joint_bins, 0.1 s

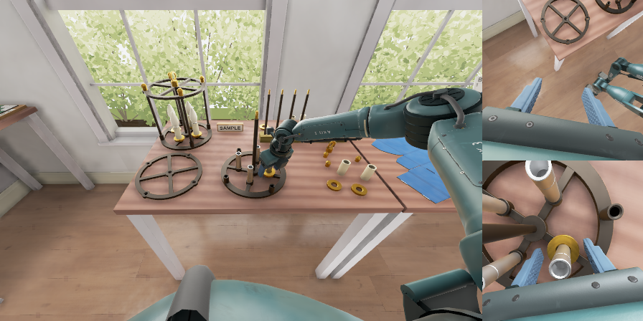R joints 96 37 -123 80 -86 48 25, 577 -226 31, 25 9 -97, 33 -94 0, 68. L joints 129 74 -104 82 -64 97 -43, 453 433 354, 24 -35 -90, -82 -57 0, 68. Torso joints 378. Base. Camera 112 -17 514, 74 -16 -66, -21 -98 0

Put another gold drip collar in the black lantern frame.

128 128 128 128 128 128 128 162 128 128 128 128 128 128 128 157 128 128 128 128
